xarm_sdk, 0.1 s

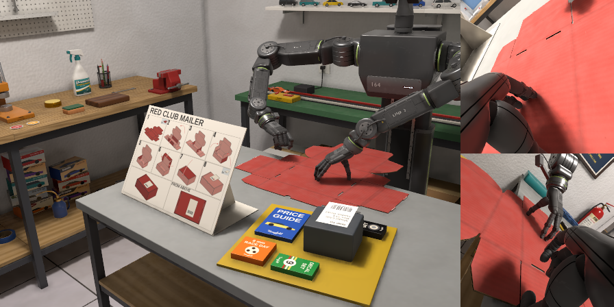R 403 -299 38, 13 31 -94, 36 87 34, 26, tips 14 13 91, 13 66 91, 5 36 62, -8 34 56, -18 32 50. L 487 -73 12, 0 -1 -100, -40 91 -1, 81, tips 13 9 103, 18 -88 104, 4 -96 103, -11 -90 102, -24 -88 86. Base. Camera 1831 448 645, -77 -53 -36, -56 83 -4
right.set_servo_cartesian([403.1, -298.9, 38.2, 160.3, -0.1, 157.7])
right.set_gripper_position(269)
right.move_thumb(13.7, 13.0, 90.6)
right.move_index(13.4, 65.9, 91.1)
right.move_middle(5.1, 36.4, 62.3)
right.move_ring(-8.4, 33.7, 55.8)
right.move_little(-18.2, 32.4, 49.9)
left.set_servo_cartesian([486.6, -72.7, 11.8, -179.4, 0.0, -156.2])
left.set_gripper_position(850)
left.move_thumb(12.5, 9.2, 103.0)
left.move_index(17.6, -88.4, 104.5)
left.move_middle(3.7, -96.0, 103.4)
left.move_ring(-10.5, -90.1, 102.1)
left.move_little(-23.6, -87.9, 85.7)
base.move(0.0, 0.0, 0.0)

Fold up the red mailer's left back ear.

right.set_servo_cartesian([403.9, -298.6, 37.8, 160.3, -0.1, 157.7])
right.move_thumb(13.8, 13.4, 90.6)
right.move_index(13.5, 66.0, 91.1)
right.move_middle(5.1, 36.4, 62.8)
right.move_ring(-8.4, 33.8, 56.1)
right.move_little(-18.0, 32.3, 49.9)
left.set_servo_cartesian([484.7, -69.1, 0.2, -180.0, -0.3, -156.0])
left.set_gripper_position(778)
left.move_thumb(16.4, 6.9, 103.1)
left.move_index(17.7, -89.1, 104.2)
left.move_middle(3.7, -75.0, 106.4)
